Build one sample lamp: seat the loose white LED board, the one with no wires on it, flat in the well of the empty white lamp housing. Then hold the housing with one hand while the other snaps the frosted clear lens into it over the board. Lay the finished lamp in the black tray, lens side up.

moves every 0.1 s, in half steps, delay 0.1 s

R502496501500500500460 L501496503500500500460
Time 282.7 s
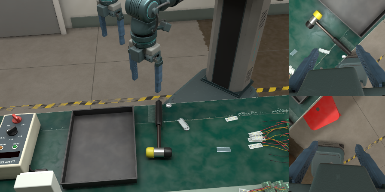C542 R464643484500600500425500566080e477580505 L493643419501600500425501566080e509580438

R505496493496496501460 L517496506501504498460
R509496480489490500460 L541496510502508494460
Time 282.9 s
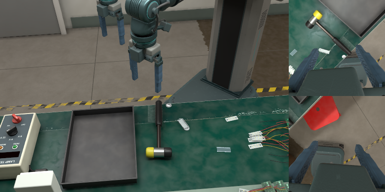C542 R464643483500600499424501565080e478580505 L495643419501600500426501567080e510580439

R515494463483484500500 L569494514503514491500
R518492447476478502460 L593494520505520485500
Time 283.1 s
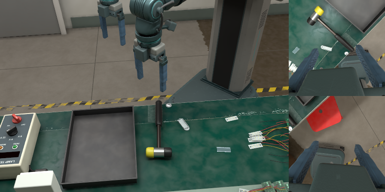C542 R465643479500600493421504561063e479580505 L501643421504600501429502571070e514580439

R521490440473474503471 L607494522506524483462
R521486440473474503500 L608492523506524483500
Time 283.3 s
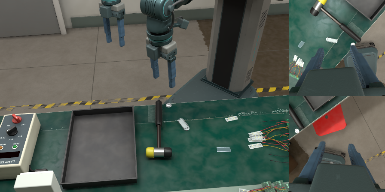C542 R467643473500599484415509552040e480580505 L513643423511599503436505577041e521580441

R521482440471474505500 L610490524508524484500
R521480440470474507500 L608488523510524484500
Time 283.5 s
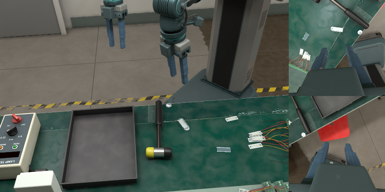C542 R470641466501596474410513543034e482580504 L525642425517598504444506582032e529580443

R523478440471474509500 L607488522510524484500
R521474440471474509500 L607488522510524484500
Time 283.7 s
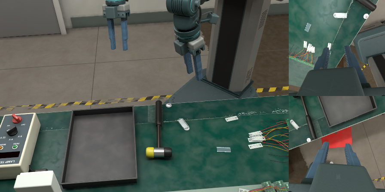C542 R472639459501593464406514532034e484580504 L536642428523597506452506587032e536580445

R521470440471476511500 L608486523510522482500
R521468440473478512500 L608484523510522482500
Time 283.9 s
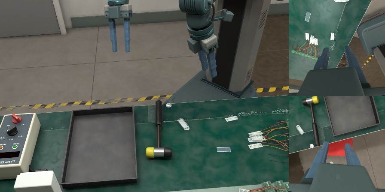C542 R474636452501589454403513522034e486580503 L548641430529595508460505591032e543580446

R523466440472478514500 L599484520512522485500
R521462440472478514500 L584484519511518487500
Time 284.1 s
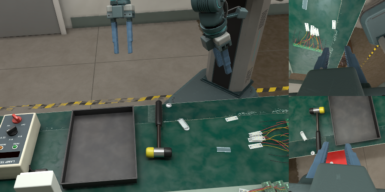C542 R476634447501585448402511515034e487580503 L556639432534594509466504594032e546580447

R519464445474480514500 L565488514508512490500
R516466453476482513500 L541490510505508493500
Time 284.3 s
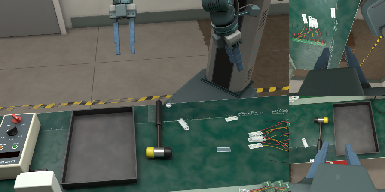C542 R479630439502578438400505504034e489580501 L566638434539592511472501596032e554580449

R514472465482488510500 L523494506
R508480477487492506500 L508496503501502498500
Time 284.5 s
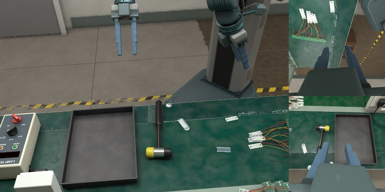C542 R480627435502574433400501499034e490580500 L569638434540591511474500597032e555580450

R504486489 L501496503
R501492498497498501500
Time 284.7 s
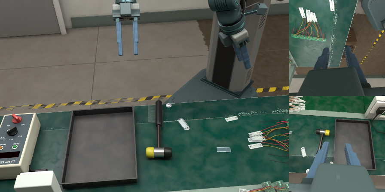C542 R481626433502572431400500497034e490580499 L569638434541591511475500597032e555580450

hold
hold
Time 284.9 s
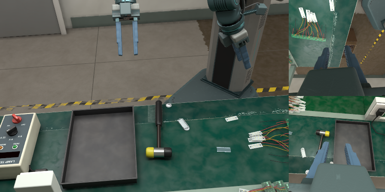C542 R481626433502572431400500497034e491580499 L569638434541591511475500597032e555580450

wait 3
R501496504
L501496503
hold
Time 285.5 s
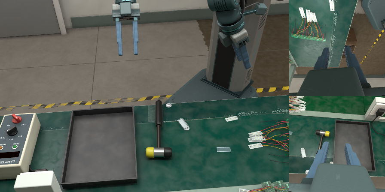C542 R481626433502572431400500497034e491580500 L569638434541591511475500597032e555580450

R501496503
hold
L501498503
R501502503 L501502503
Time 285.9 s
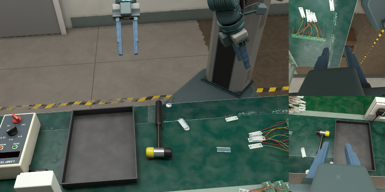C542 R481626434502572431400500497034e491580500 L569638434541591511475500597032e555580450

R501510503e500514500 L501512503e500514500
R499522502e500526500 L499524502e500526500
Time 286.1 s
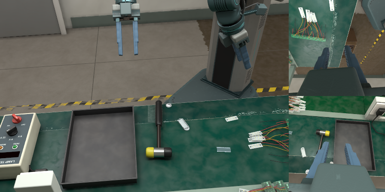C542 R481627434502572431400500497034e491582500 L569639435541591511475500597032e555582450

R499532502e500536500 L499534502e498536499
R499542502e499542497 L501542503e502542501
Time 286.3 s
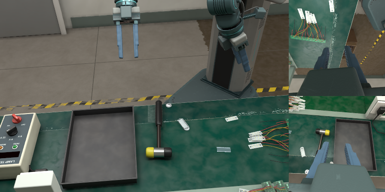C542 R481631434502572431400500497034e491586500 L569643434541591511475500597032e555586450

R501548503e499544496 L501550503e506544502
R501554503e501544492 L501556503e508544501
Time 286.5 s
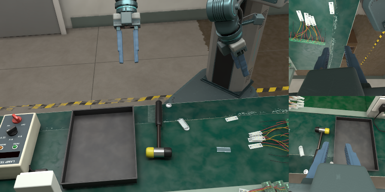C542 R481636434502572431400500497034e491590499 L569648435540591510475500597032e556590450

R502552501e500544494 L500554500e506544500
R502548501e499544497 L500550500e501544498
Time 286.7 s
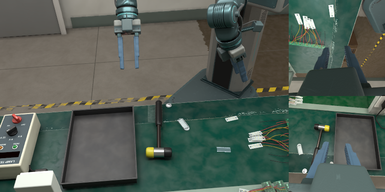C542 R481642434502573432400500497034e491596499 L569653434539592510474500597032e556596450

R501548503e501544498 L499552502e500544500
R501548503e500544500 L501552504e502544501
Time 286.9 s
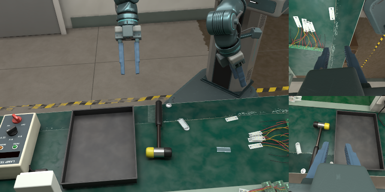C542 R481647434502573432400500497034e491601499 L569658434539592510475500597032e556601450

R501546503e500544500 L501550503e502544501
R499546502e500544500 L502550501e500544500
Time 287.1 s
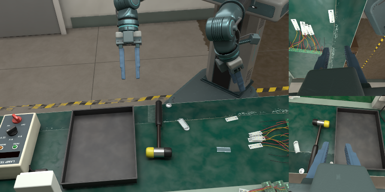C542 R481652434502573432400500497034e491606499 L569663435539592510475500597032e556606450

R499546502e500544500 L499550502e500544500
R499548502e499544497 L499552502e500544500
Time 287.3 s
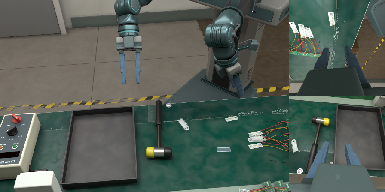C542 R481657434502573432400500497034e491611499 L569668434539591510475500597032e556611450

R501546503e500544500 L499550502e500544500
R501546503e500544500 L501550503e500544500
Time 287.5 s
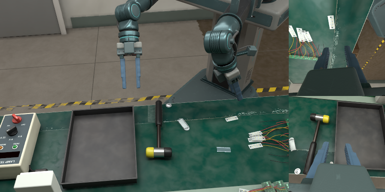C542 R481662434502573432400500497034e491615499 L569673434539591510475500597032e556615450

R501546503e500544500 L501550503e500544500
R499546502e499544497 L502550501e500544500
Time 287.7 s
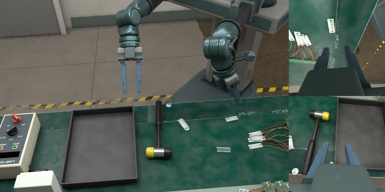C542 R481667434502573432400500497034e491621499 L569678435539591510475500597032e556621450

R499548502e499544497 L500552500e501544498
R499548502e499544497 L499552502e500544500
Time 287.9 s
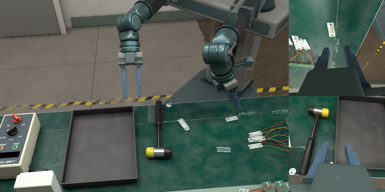C542 R481672434502573432400500497034e490626499 L569683434539591510475500597032e556626450

R501542503e500544500 L499546502e498544499
R501534503e500544506 L501536503e492544497
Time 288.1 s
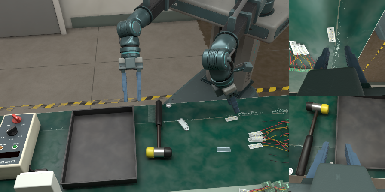C542 R481677434502573432400500497034e491631499 L569688435539591510475500597032e556631450

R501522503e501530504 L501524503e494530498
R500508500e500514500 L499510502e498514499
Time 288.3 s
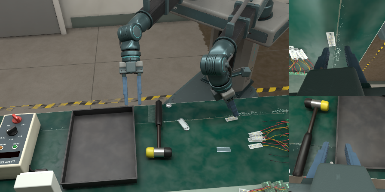C542 R481680434502572431400500497034e491634500 L569691435541591511475500597032e555634450

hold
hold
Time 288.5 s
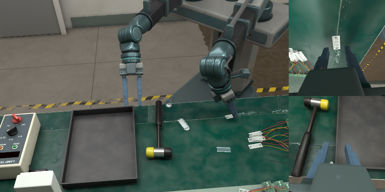C542 R481680434502572431400500497034e491635500 L569692435541591511475500597032e555635450

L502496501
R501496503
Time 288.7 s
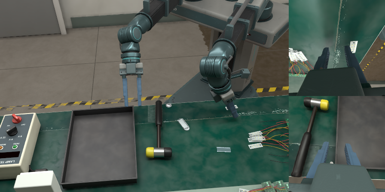C542 R481680434502572431400500497034e491635499 L569692435541591511475500597032e555635450

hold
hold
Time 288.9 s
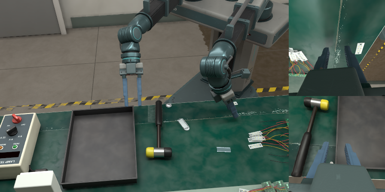C542 R481680434502572431400500497034e491635500 L569692434541591511475500597032e555635450

L500496506
L503494527501502496500
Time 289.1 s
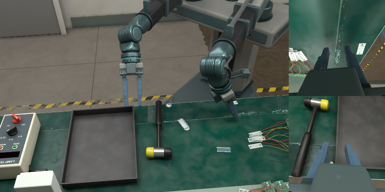C542 R481680434502572431400500497034e491635500 L569692434541591511475500597032e555635450

L508492551502504494500
L511498565499504502500
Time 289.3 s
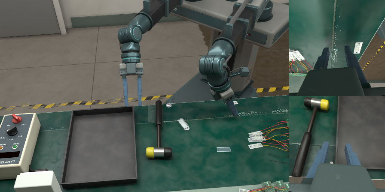C542 R481680434502572431400500497034e491635500 L570691440543590511476500597032e555635455

L509506567496504511500
L508508551497504514500
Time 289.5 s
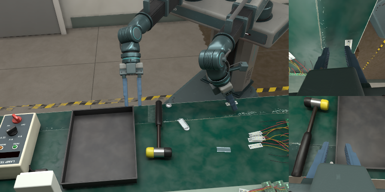C542 R481680434502572431400500497034e491635500 L571692447540591509477500597032e558635463

L504506531499502510500
L502502513
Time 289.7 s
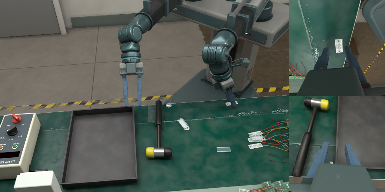C542 R481680434502572431400500497034e491635500 L571693450536593508478500598032e561635467

L501498504499500502500
hold
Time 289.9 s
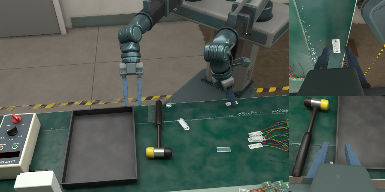C542 R481680434502572431400500497034e491635500 L571693451535593508478500598032e561635468

hold
L501500503499500504500
L501504503497500509500
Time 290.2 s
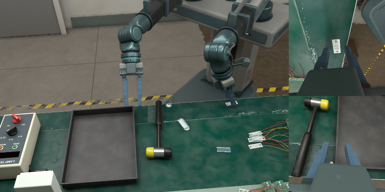C542 R481680434502572431400500497034e491635500 L571694451534594508478500598032e562635468

L502508501497502516500
L500510500496502518500
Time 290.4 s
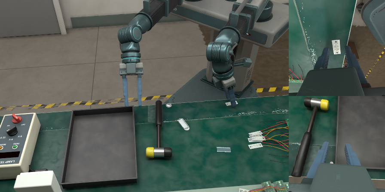C542 R481680434502572431400500497034e491635500 L571695451529595506479500598032e565635469

L501506503497500516500
L501504503498500512500
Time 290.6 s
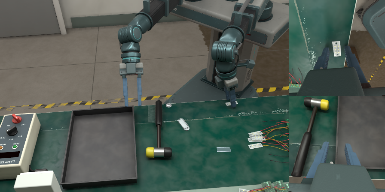C542 R481680434502572431400500497034e491635500 L571695451525597505479500598032e567635469

L500502500499500510500
L500500500498500506500
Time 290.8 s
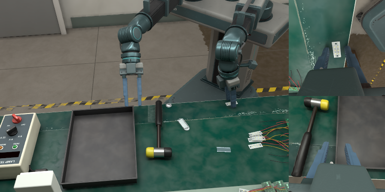C542 R481680434502572431400500497034e491635500 L571696451520598505479500598032e570635470

L499500502498500506500
hold
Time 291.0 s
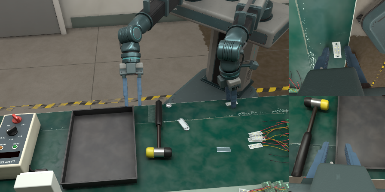C542 R481680434502572431400500497034e491635500 L571696451518598504479500598032e571635471

L501498503499500504500
hold
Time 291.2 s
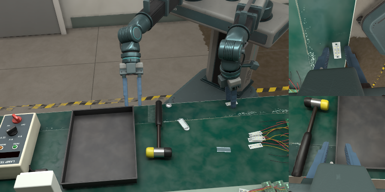C542 R481680434502572431400500497034e491635500 L571696451517599503479500598032e572635471

L502498501501500498500
hold
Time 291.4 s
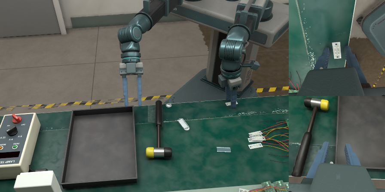C542 R481680434502572431400500497034e491635500 L571696451516599503479500598032e572635471

hold
hold
